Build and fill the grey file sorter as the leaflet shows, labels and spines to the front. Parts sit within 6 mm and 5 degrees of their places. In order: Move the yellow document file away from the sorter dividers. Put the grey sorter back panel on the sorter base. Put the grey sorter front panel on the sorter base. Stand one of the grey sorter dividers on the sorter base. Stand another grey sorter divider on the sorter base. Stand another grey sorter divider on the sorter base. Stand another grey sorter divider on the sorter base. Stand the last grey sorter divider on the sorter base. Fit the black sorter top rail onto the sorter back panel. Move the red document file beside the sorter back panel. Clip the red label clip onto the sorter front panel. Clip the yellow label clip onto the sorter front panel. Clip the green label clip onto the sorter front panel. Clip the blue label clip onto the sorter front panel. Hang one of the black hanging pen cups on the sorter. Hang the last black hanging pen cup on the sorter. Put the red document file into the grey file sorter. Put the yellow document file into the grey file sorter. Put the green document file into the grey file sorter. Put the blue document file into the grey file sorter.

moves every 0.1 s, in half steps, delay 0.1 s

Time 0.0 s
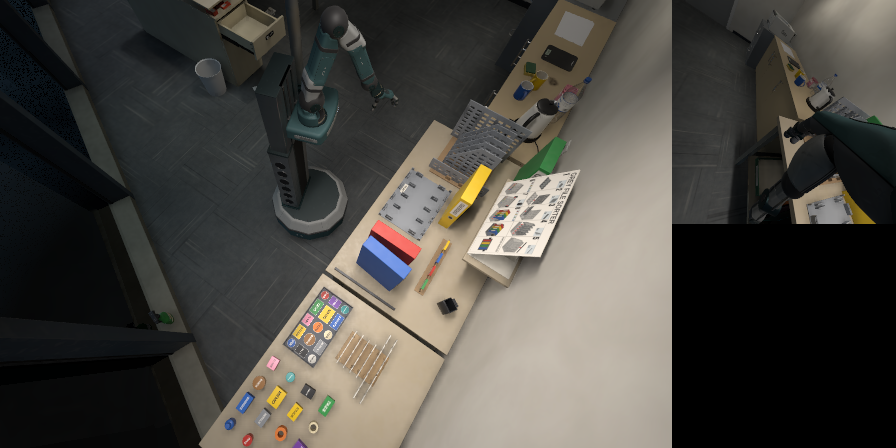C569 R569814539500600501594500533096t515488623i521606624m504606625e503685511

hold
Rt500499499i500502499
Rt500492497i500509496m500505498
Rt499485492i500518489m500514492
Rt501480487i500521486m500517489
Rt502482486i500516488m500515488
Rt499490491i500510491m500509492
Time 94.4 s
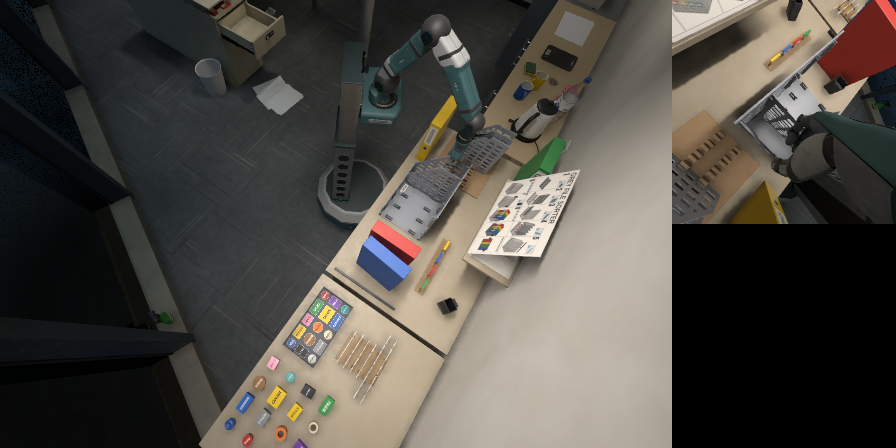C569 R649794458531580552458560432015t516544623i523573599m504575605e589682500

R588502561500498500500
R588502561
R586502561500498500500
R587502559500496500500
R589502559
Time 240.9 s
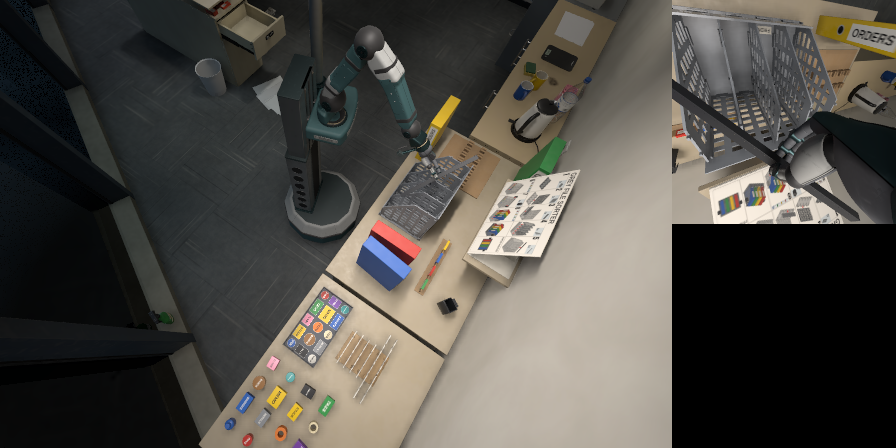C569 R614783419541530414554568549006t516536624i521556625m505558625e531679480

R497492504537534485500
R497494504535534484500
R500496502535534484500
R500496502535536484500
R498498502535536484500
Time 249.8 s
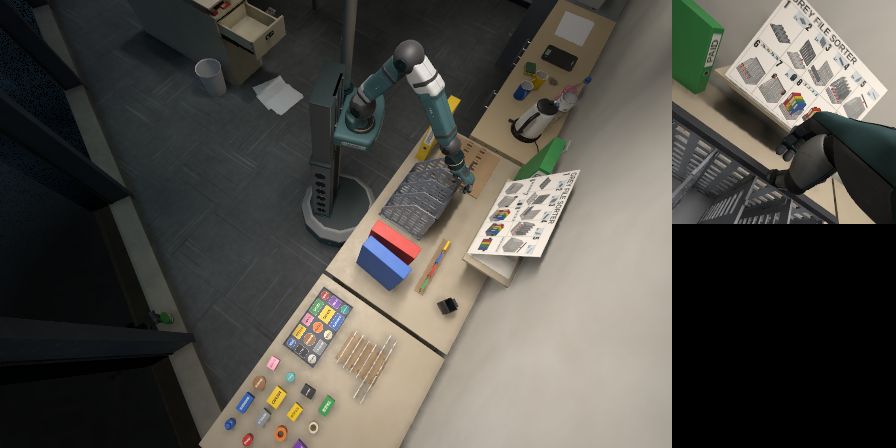C569 R641789411505600500577496436024t515527624i521566625m504566625e562679467

hold
hold
hold
Ri500501500
Rt500493502i500511501m500504501
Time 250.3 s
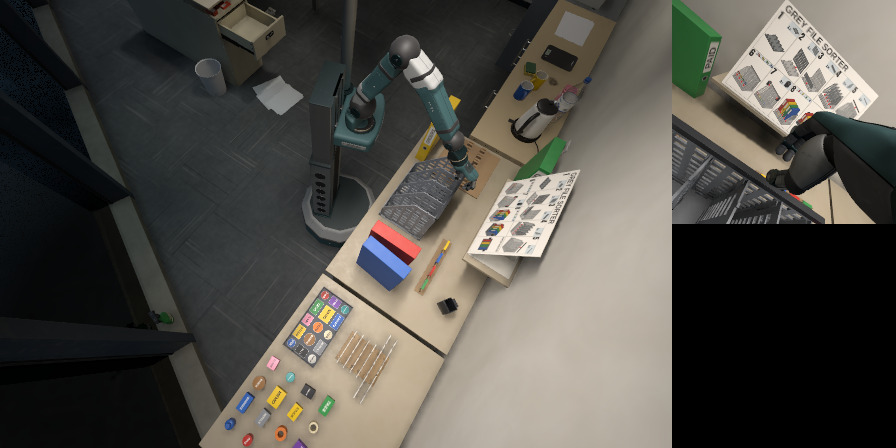C569 R641784411505600500577496436024t515527624i521566625m504566625e559678469

Rt500473501i501532498m499516500
Rt499453493i500549490m499541495
Rt499449485i500550482m500555485
Rt499462483
Rt500479485i500517489
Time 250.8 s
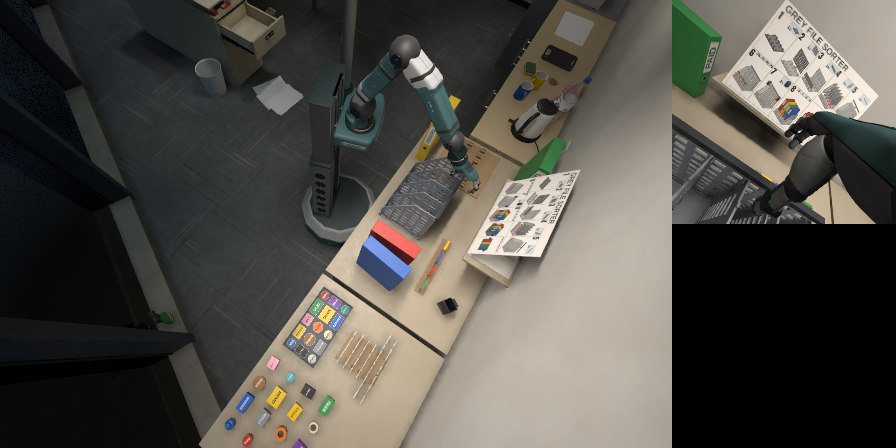C569 R641784411505600500577496436096t515485621i521613618m504604622e559678469

Rt501491492m500511493
Rt501496496
Rt494502503i502495505m500496506
Rt491512509i503495505m500496506
Rt492520513i502495505m500496506
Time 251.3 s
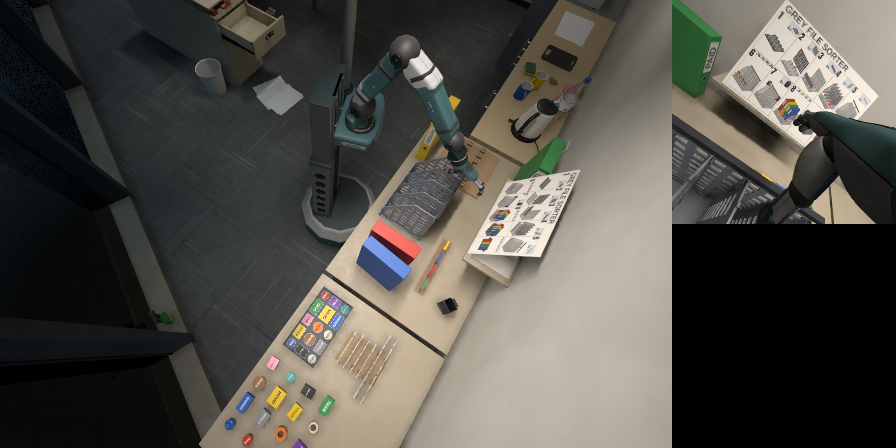C569 R641784411505600500577496436096t514464607i522629608m504629610e559678469

Rt491515508i501495504m500495505
Rt493521508i500496504m500496505
Rt496531508m500498504
Rt499529506i500500501m500501501
Rt502528504i500503499m500504500
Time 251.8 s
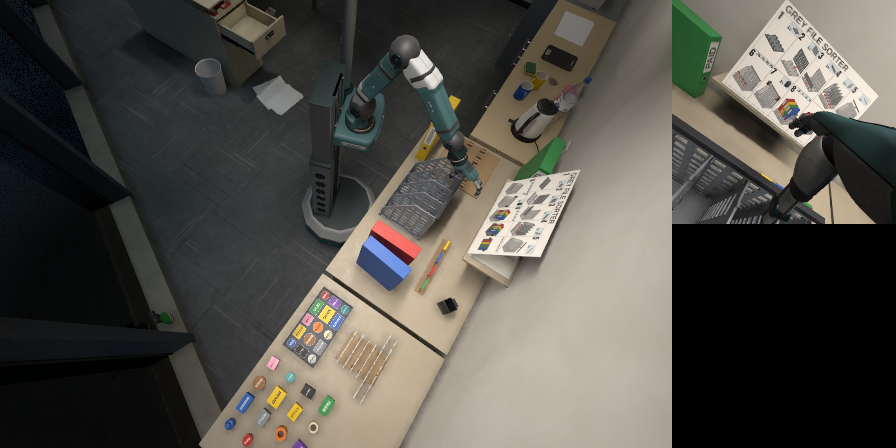C569 R641784411505600500577496436096t501493622i524621615m504622620e559678469

Rt504525501i500504498m500505499
Ri500504498
Rt502509500i500504498m500504499
Rt501504500m500504499
Rt500503500i500503498m500504499
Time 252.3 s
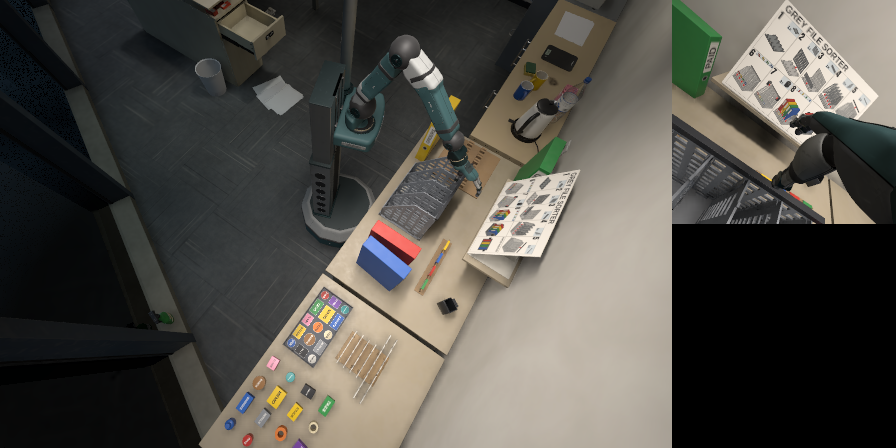C569 R641784411505600500577496436084t504528626i524626613m504628619e559678469

Rt501503500m500504499 B499500499
Rt501504499 B494500492
B485500480
R496498499 B474501464
Rt500501500 B464502450
